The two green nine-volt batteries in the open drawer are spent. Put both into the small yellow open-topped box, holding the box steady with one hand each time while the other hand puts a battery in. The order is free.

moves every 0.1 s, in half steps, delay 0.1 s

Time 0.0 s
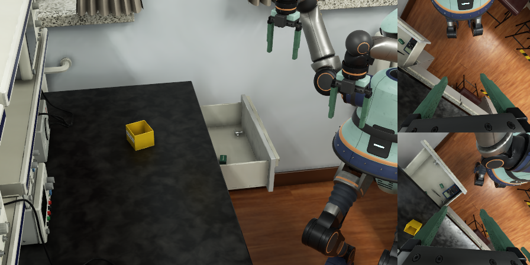C533 R563699670501600500582500442080e588673728 L601713592500600500582500442080e667675603

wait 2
R498500496496502499500
R495502491490506497500
R492502485484508494500
R490502478478512492500
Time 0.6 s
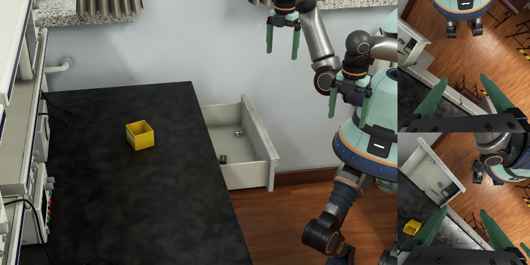C533 R562699669502600495580495440080e588673729 L601713592500600500582500442080e667675603

R486500473472516490500
R481496466466522487500e490518521
R478492461460526482500e489520522
R474484457456528478500e484526526
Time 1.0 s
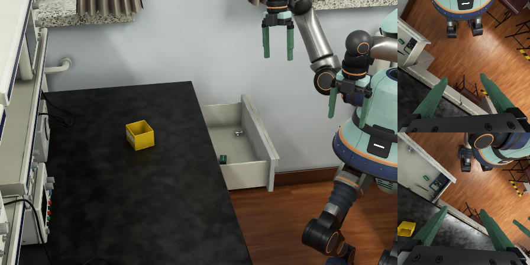C533 R559699662508596472570474433080e585677732 L600713592500600500582500442080e667675603

R466476453451530474500e478532526
R459468452449534467500e475538526
R451458453444540461500e472542526
R442448457442542454500e472546526
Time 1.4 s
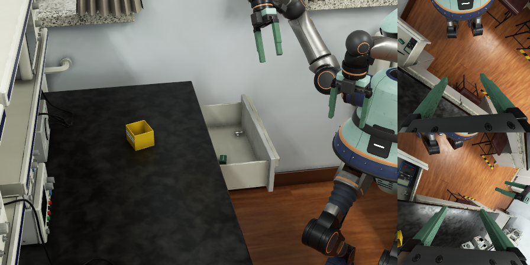C533 R551693652516575436542436436080e580684738 L601713592500600500582500442080e668675603

R430440462440542447500e471550525
R414436472437542439500e468554523
R399434483437542432500e466558519
R386438496438540424500
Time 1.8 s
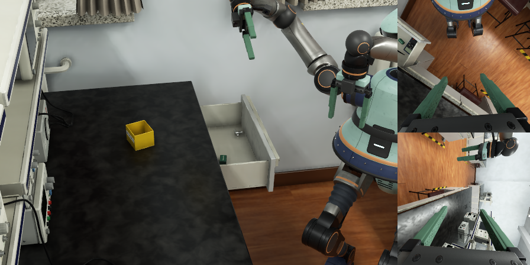C533 R534680644514531406490406467080e574694743 L600713592500600500582500442080e667675603

R367448506436540417500
R354466515437538410500
R346484525436534405500
R344500530436530405500
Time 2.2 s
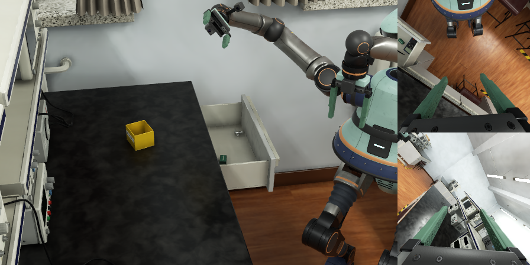C533 R505671646489484402431431520080e565708744 L600713592500600500582500442080e667676603

R342512539433526402500
R350516551429522404500
R358514566424520404500
R369514578418518405500
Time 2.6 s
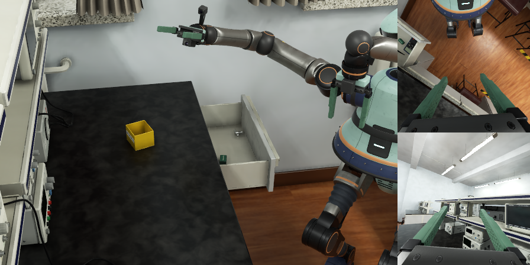C533 R472674655450461423414512550080e558720741 L600713592500600500582500442080e667676603

R385520584415516408500
R398536584413514408500
R415552580412512413500
R429564571413512417500
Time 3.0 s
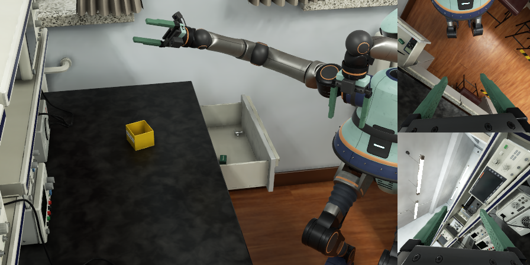C533 R448681671416470454456587524080e552728736 L600713592500600500582500442080e667676603

R450574560418512420500
R466586547421512423500
R479592532428512427500
R490596518433512428500
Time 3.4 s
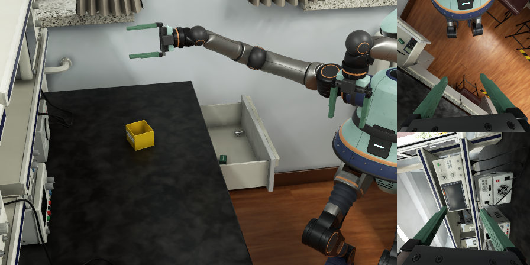C533 R438698683404504471513593467080e550731732 L601713592500600500582500442080e667676603

R503598500440514431500
R513596488448516435500e489506475
R521592478455516439500e489502475
R526580475464514443500e488500477 Le501498498
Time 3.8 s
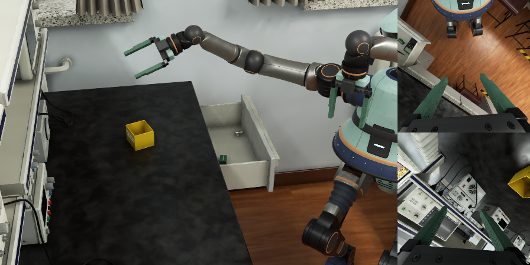C533 R439719682412539472546554430080e547732727 L600713592500600500582500442080e667675603

R532572472470512449500e491502474
R532560475475514455500e491502477
R532550475481512460500e491500477
R529540478484510466500e494498479
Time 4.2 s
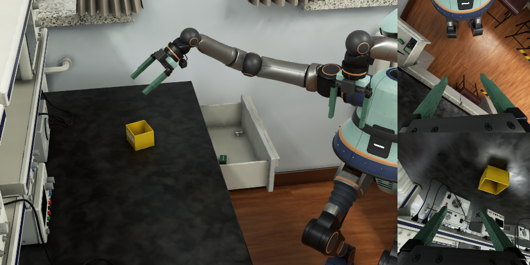C533 R446733677428563470551518416080e544732723 L601713592500600500582500442080e668675603

R525530482488508471500e496498483
R522522487492508478500e496496486
R516514490494506485500
R508508494496502492500
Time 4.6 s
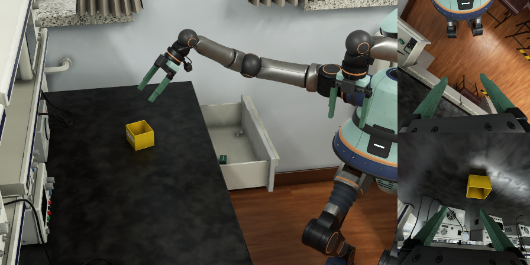C533 R451739673440573469548502412080e543732719 L601713592500600500582500442080e668675603

hold
hold
hold
R494522495500502500460
R488544487500502500460
